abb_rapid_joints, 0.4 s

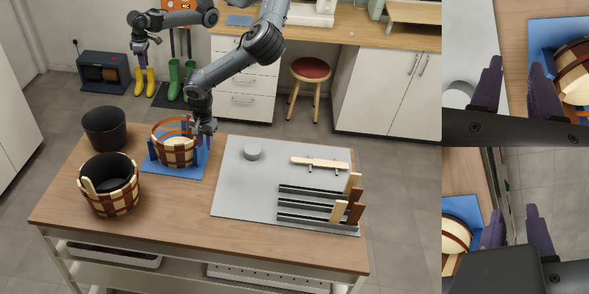R joints -18 -1 3 124 0 -106 43, 320 -260 280, 0 0 -100, -72 -70 0, 25. L joints 77 39 -124 99 -52 -17 -8, 381 257 196, -2 6 -100, 41 -91 -6, 30. Torso joints 756. Base. Camera 996 1061 1155, -47 -55 -69, -76 65 1
T_ROB_R: MoveAbsJ [-18.0,-0.8,2.7,124.3,0.0,-106.3,43.1], vmax, fine, tool0;
T_ROB_R: g_MoveTo 25.4;
T_ROB_L: MoveAbsJ [76.7,39.5,-124.5,98.6,-51.9,-16.8,-8.2], vmax, fine, tool0;
T_ROB_L: g_MoveTo 30.0;
Set_torso [756.3];
Set_base [0.0,0.0,0.0];

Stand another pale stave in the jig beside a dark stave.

T_ROB_R: MoveAbsJ [-18.0,-0.8,2.6,124.4,0.0,-106.4,43.2], vmax, fine, tool0;
T_ROB_L: MoveAbsJ [74.5,56.6,-123.9,103.6,-47.6,-20.2,-36.2], vmax, fine, tool0;
Set_base [0.0,0.2,0.0];
